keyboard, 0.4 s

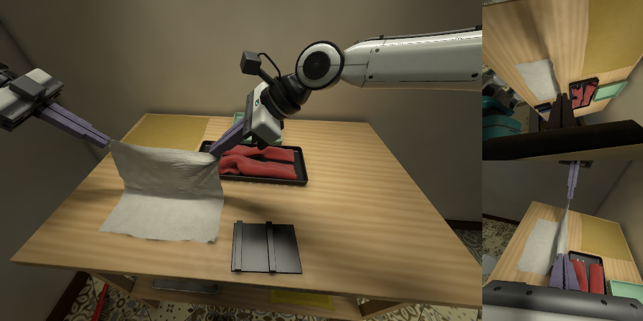R -56 274 331, -68 72 14, 8 -11 99, 2. L -330 265 353, 65 76 3, 8 -12 99, 1. Base. Head 6 43. Camera 440, 0 68 73, 100 0 0

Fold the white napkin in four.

R> d2 f17 w17 k1 x2 L> d2 f17 w18 k1 x1
